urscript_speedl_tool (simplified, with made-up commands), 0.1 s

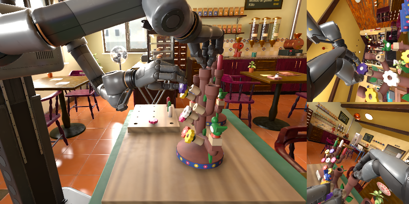R 148 46 499, 29 84 45, 74 -50 45, 0, tips 16 41 123, 24 52 125, 6 50 124, -13 42 61. L 76 106 500, 97 24 10, -24 64 73, 25, tips 16 -24 123, 26 -71 124, 6 -60 123, -13 -40 62. Base. Camera 369, -1 31 95, 100 2 0

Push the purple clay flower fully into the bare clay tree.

right: speedl(in_tool([0.000, 0.000, 0.000, 0.00, 0.00, 0.00]), a=5)
right: rq_move(255)
right: set_thumb([0.000, 0.000, 0.000])
right: set_index([0.000, 0.000, 0.000])
right: set_middle([0.000, 0.000, 0.000])
right: set_ring([0.000, 0.000, 0.000])
left: speedl(in_tool([-0.018, -0.010, 0.007, -0.30, 0.54, 0.02]), a=5)
left: rq_move(238)
left: set_thumb([0.008, -0.027, -0.011])
left: set_index([0.000, 0.015, -0.002])
left: set_middle([0.000, 0.000, 0.000])
left: set_ring([0.000, 0.000, 0.000])
set_base([0.000, 0.000, 0.00])
